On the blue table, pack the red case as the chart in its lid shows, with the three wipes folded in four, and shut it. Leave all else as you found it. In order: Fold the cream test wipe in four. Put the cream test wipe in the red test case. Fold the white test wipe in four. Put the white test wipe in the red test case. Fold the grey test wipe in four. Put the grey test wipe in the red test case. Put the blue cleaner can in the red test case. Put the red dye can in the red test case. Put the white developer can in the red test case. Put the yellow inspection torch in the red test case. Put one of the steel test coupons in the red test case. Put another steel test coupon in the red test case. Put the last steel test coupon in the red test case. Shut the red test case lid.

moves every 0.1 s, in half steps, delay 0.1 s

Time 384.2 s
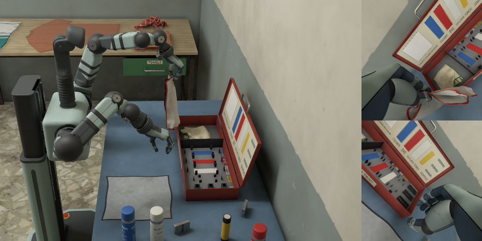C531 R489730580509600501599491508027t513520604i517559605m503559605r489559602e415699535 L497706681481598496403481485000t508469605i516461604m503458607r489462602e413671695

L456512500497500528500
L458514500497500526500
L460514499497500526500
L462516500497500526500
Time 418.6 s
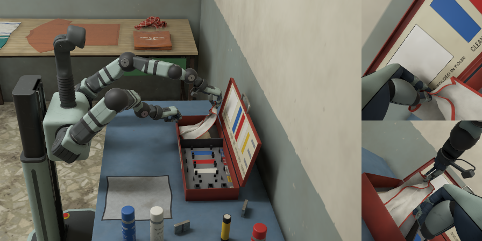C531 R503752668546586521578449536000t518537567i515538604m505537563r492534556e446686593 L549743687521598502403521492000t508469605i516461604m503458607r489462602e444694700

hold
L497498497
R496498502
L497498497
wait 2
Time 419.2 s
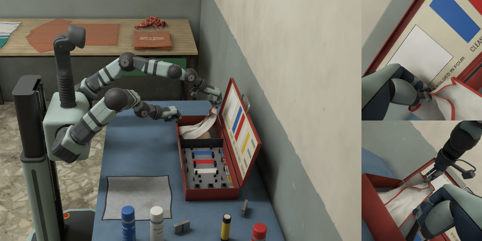C531 R503752668546586521578449536000t518537567i515538604m505537563r492534556e446686593 L549743687521598502403521492000t508469605i516461604m503458607r489462602e444694700

L495496498499496503500
L490492498499490503500
L488490499500486504500
L488488497498484505500
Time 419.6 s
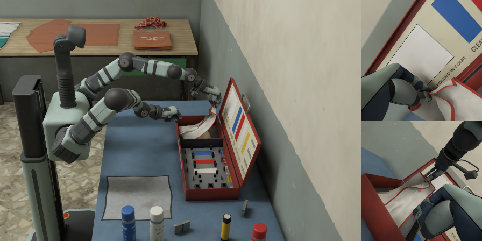C531 R503752668546586521578449536000t518537567i515538604m505537563r492534556e446686593 L548742687519598502403519487000t508469605i516461604m503458607r489462602e444694698

L486488498498484505500
L486488498499482507500
L486486498499480507500
L484488499499480507500
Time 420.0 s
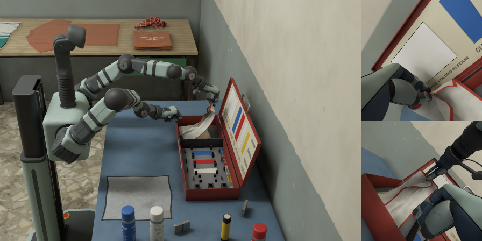C531 R503752668546586521578449536000t518537567i515538604m505537563r492534556e446686593 L545740686514599503404514474000t508469605i516461604m503458607r489462602e444694693

L484488499496480506500
L486490498496482506500
L487490500499484507500
L487490500501484506500
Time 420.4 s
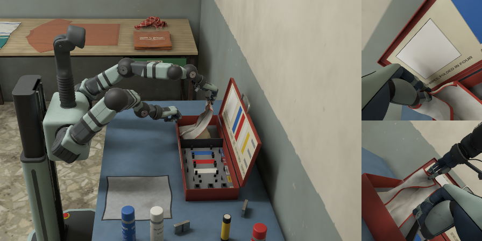C531 R503752668546586521578449536000t518537567i515538604m505537563r492534556e446686593 L543738686508600503409509460000t509469605i516461604m503458608r489462602e445696687

L487490500500486504500e513528476
L488492499497488503500
hold
L494498501
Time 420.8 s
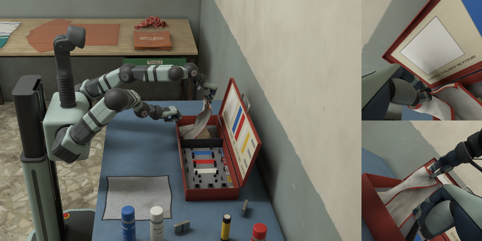C531 R503752668546586521578449536000t518537567i515538604m505537563r492534556e446686593 L541736686505600502413505451000t509469605i516461604m503458608r489462602e447701682

hold
hold
hold
hold
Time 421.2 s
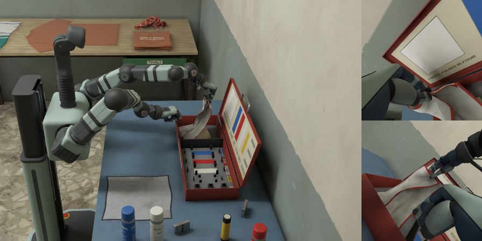C531 R503752668546586521578449536000t518537567i515538604m505537563r492534556e446686593 L541736686505600502413505451000t509469605i516461604m503458608r489462602e447701682

L496500502
hold
hold
L496500502
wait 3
R499498507501500497500
R500498515502502495500
R502500519502502495500
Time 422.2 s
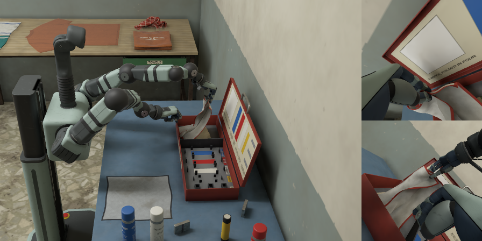C531 R503752668547586521578449536000t518537567i515538604m505537563r492534556e446686594 L541736686505600502413505451000t509469605i516461604m503458608r489462602e447701682

R503500521502502495500
R503500521502504495500
R503500521504504494500
R505498520503504492500
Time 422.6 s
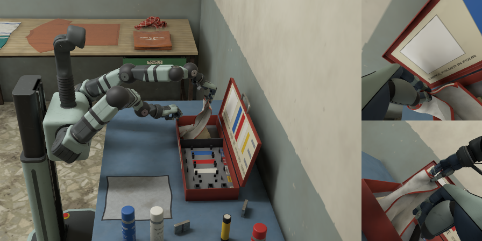C531 R504752673550584521577445533000t518537567i515538604m505537563r492534556e446687600 L541736686505600502413505451000t509469605i516461604m503458608r489462602e447701682

R507500521501504493500
R507500521501504493500
R507500521503504492500
R507498521505504491500
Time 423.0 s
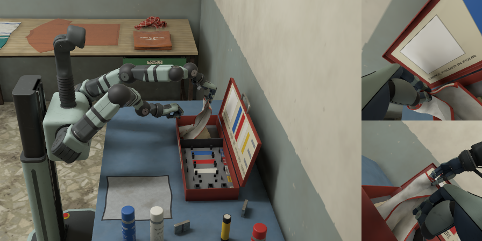C531 R506752677555581521575441530000t518537567i515538604m505537563r492534556e446689607 L541736686505600502413505451000t509469605i516461604m503458608r489462602e447701682

R510500522503504492500 L496498500
R511500519503504492500
R511498519504504489500
R511500519504504489500
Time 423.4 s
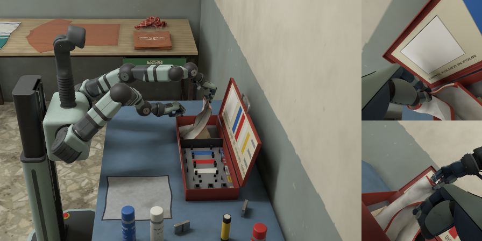C531 R509752682561576522572435526000t518537567i515538604m505537563r492534556e447691614 L540736686505600502413505451000t509469605i516461604m503458608r489462602e447701682

R513500518503504492500
R514500516503504492500
R515500513504504489500
R514500511504504489500e512524516
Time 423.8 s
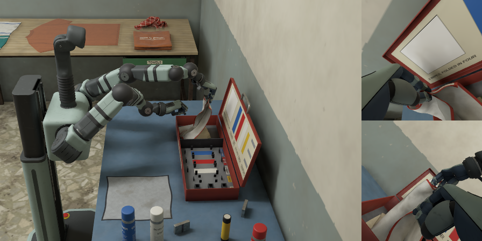C531 R512752686567572521568430523000t518537567i515538604m505537563r492534556e447695620 L540736686505600502413505451000t509469605i516461604m503458608r489462602e447701682

R516498510503504492500e518528509
R519502509503504492500e521530503
R525504506e523532498
R528506507502502495500e522532496
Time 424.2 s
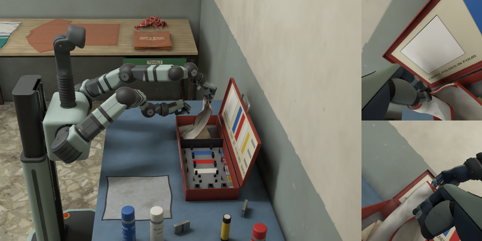C531 R517752689572566521564425519000t518537567i515538604m505537563r492534556e450701622 L540736686505600502413505451000t509469605i516461604m503458608r489462602e447701682

R529508506502502495500e519530502
R529510506502502495500e517528503
R527510505502502495500e516530501
R522510505502502495500e513528500
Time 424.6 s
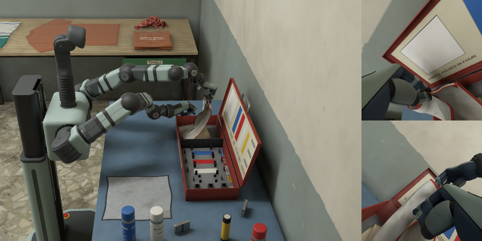C531 R524754691574563520561423517000t518537567i515538604m505537563r492534556e454707622 L541736686505600502413505451000t509469605i516461604m503458608r489462602e447700682

R516508501502502495500e512524501
R507506497e513518494
R500504491501500497500e511512490
R498502481e509502485
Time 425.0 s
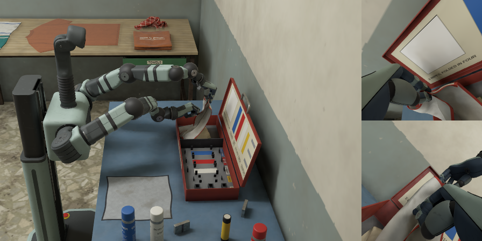C531 R528756691577561520559421515000t518537567i515538604m505537563r492534556e457712622 L541736686505600502413505451000t509469605i516461604m503458608r489462602e447701682

R498500472
R496500471
R493500475
R491500476
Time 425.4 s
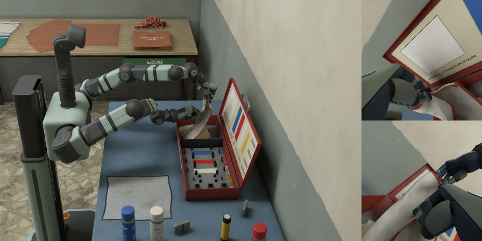C531 R528757686577560520558420515000t518537567i515538604m505537563r492534556e459711617 L541736686505600502413505451000t509469605i516461604m503458608r489462602e447700682

R492500477499500503500
R493500479
R495500480499500503500
R498500481500500504500
